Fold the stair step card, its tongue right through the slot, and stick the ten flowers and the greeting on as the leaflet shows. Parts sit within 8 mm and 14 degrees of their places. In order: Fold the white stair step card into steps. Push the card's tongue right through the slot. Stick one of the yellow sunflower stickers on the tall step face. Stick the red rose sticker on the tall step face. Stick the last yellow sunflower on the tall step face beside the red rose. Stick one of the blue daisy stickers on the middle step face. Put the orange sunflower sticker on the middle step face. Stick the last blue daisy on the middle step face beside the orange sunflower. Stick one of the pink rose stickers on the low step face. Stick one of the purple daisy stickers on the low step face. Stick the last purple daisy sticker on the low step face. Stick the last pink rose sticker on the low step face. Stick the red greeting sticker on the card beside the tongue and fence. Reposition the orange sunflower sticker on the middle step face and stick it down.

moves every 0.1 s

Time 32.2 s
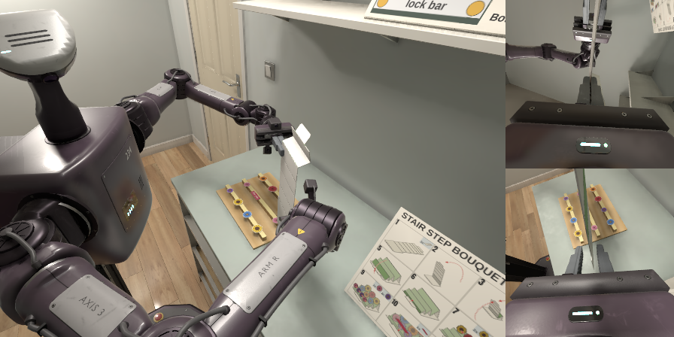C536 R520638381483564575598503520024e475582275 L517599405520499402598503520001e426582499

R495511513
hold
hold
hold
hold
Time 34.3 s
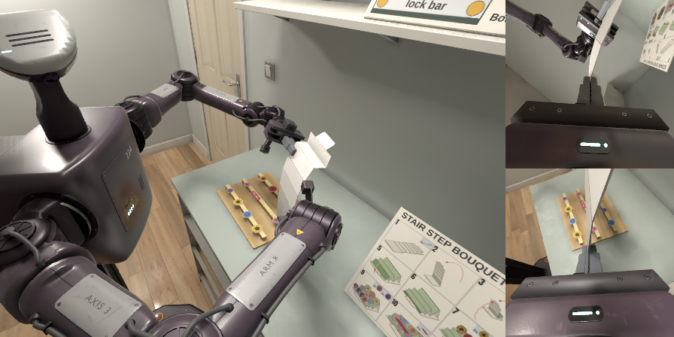C536 R520640383483564575598503520000e476584277 L525601406520499402584552517001e432584498

L508506502497500520500
L507506502497500519500
L505506501498501516500
L501504500
L497502499
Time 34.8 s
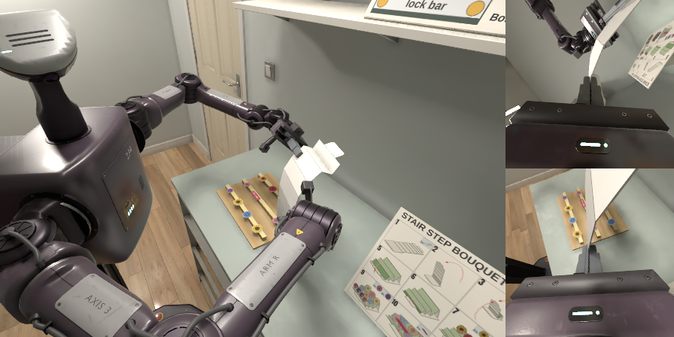C536 R520641383483565574598503520000e476584277 L528604407520499402568572513001e436586496

L496502499
L496502499
R499496499 L494499499503500496500
R499494499 L491495498504500489500e498493502
R498493498 L487493497505501482500
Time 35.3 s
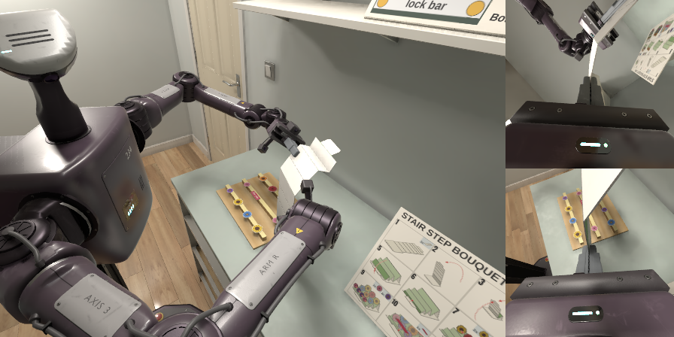C536 R519639383483565574598503520000e476584277 L525602406521499402576563515001e434584497

R498492498 L484492496506501477500
R498491498 L480492496507501473500
R498489498 L478492495508501469500
R498488498 L477495495508500468500
R497487499 L477497495509500468500
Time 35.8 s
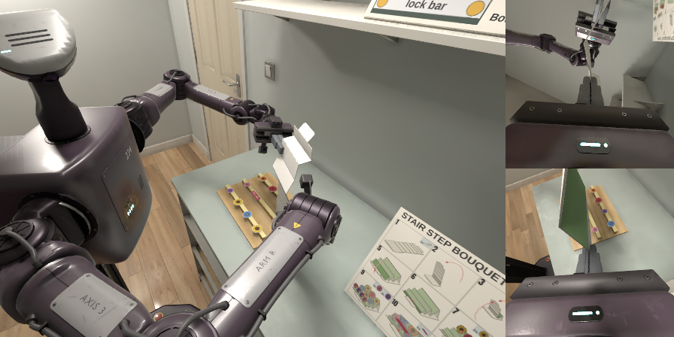C536 R519635383483565574598503520000e476582276 L515598404520498402597512520001e426583500

R497486499 L478500495509500468500
R497487499 L479501495509500468500
R497488498 L480503496508500468500
R497488498e499493500 L482504496508500467500
R497488498 L484505497508500467500
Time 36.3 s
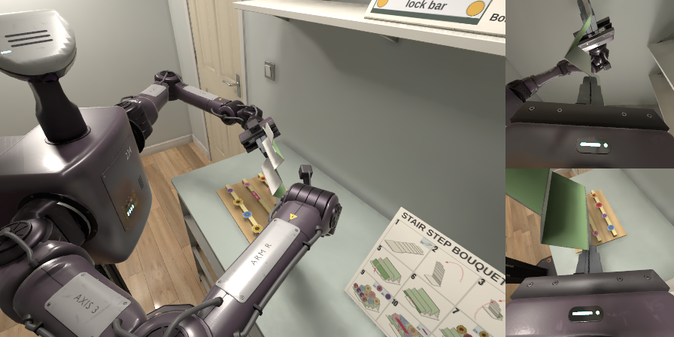C536 R518629383483565574598503520000e475579275 L505598402520499402585451518001e417584501

R497489498 L486506497508500468500
R497489498 L488507498508499468500
R497489498 L490508498507499468500
R497489497 L493509499507499468500
R497489497 L495509499508499468500
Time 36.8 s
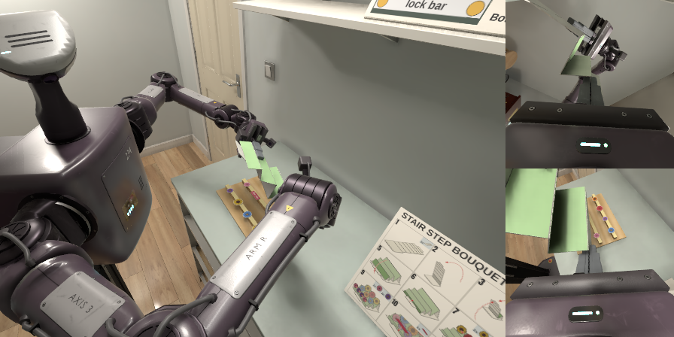C536 R517623383483565575598503520000e474577274 L500603401519499402541409509001e413586501

R497489497 L497509500508499468500
R497489497 L499509500507499468500
R497490497 L502508501507499470500
R497491498 L503506501506499473500
R497493498 L504504501505499477500
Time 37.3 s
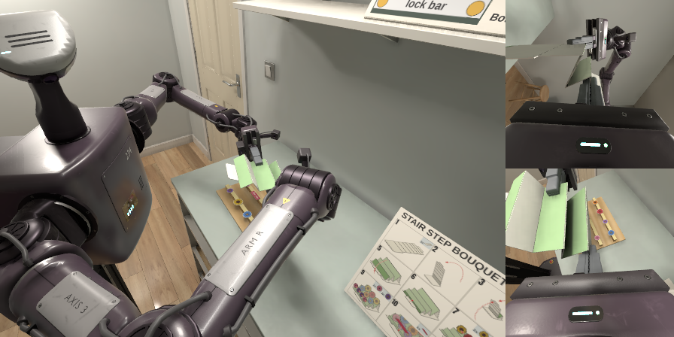C536 R516618382484564575598503519000e474575274 L500607401519499402487401498001e414586501

R497493498 L504503502505499480500
R498494498 L503503501504499484500e508497499
R498495497 L503502501503499488500
L501501501502499493500
hold
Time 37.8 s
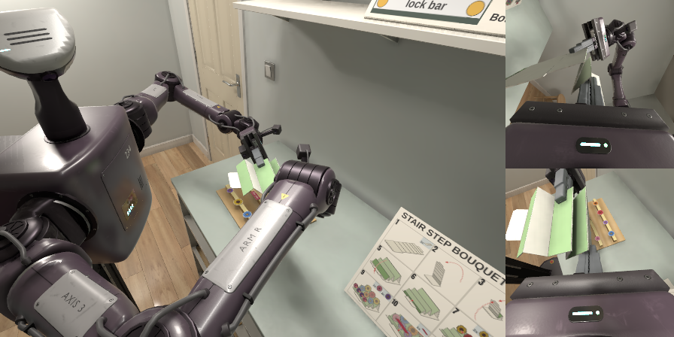C536 R516616382483564575598503519000e474574274 L501608401519499402464407494001e416585501

R499499498 L500500501
hold
hold
L500500501501499500512
hold
